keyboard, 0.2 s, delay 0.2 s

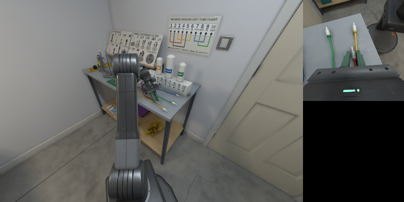R 37 491 625, 40 76 -51, -78 -1 -62, 19. Camera 513, 0 62 78, 100 0 0

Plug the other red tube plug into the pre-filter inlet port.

> x19
